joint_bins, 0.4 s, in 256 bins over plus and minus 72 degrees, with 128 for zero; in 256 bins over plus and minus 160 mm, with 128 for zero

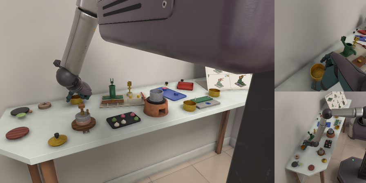R joints -15 93 18 66 55 -50 17, 673 191 34, 54 30 -78, 49 -87 0, 50, tips 15 2 125, 15 91 126, 6 43 75, -10 40 66, -21 39 60. Torso joints 881. Base. Camera -145 239 352, 85 -39 -36, -42 -91 0

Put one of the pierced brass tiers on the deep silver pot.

128 128 128 127 128 128 128 107 128 133 128 128 122 128 128 128 128 128 128 128 128 128 128 128 128 128 128
